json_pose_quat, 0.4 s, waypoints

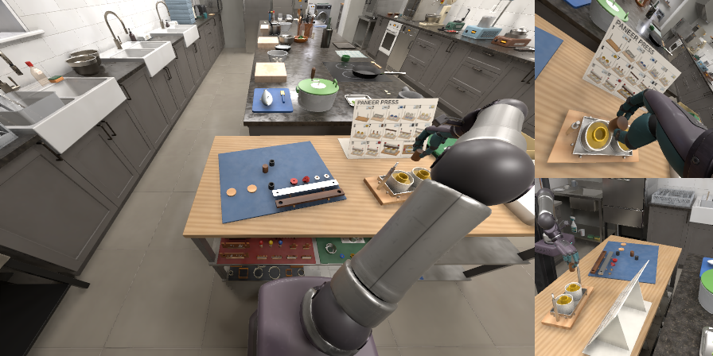R 544 -428 1079, 0 1 -100, 99 -14 0, 22, tips 16 27 124, 25 63 126, 7 65 125, -10 43 56, -22 42 51. Base. Head 0 48. Camera 21 151 1511, 67 0 -74, 0 -100 0
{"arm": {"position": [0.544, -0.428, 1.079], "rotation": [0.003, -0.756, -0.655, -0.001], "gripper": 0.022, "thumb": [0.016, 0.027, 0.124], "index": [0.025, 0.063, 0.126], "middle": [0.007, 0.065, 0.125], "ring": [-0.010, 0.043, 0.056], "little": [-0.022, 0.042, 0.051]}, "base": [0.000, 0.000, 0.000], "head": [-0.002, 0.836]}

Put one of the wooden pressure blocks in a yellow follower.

{"arm": {"position": [0.543, -0.439, 1.007], "rotation": [-0.001, -0.751, -0.661, 0.003], "gripper": 0.007, "thumb": [0.019, 0.048, 0.117], "index": [0.022, 0.051, 0.122], "middle": [0.006, 0.056, 0.121], "ring": [-0.010, 0.044, 0.055]}}
